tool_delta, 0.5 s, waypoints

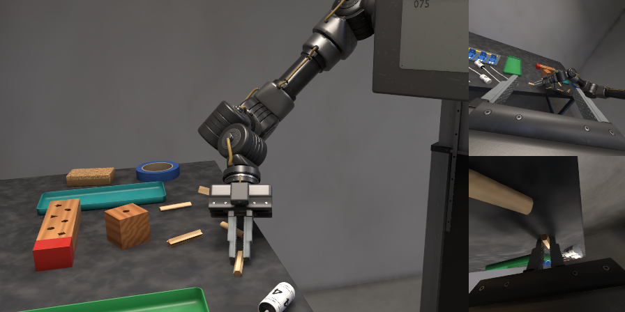R -4 402 806, -5 71 -70, 100 0 -7, 12. L 372 114 747, -98 14 14, 11 -19 98, 110. Camera 418, -1 27 96, 100 3 0

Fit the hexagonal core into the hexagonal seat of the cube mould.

R473473427504495556488 L500500500
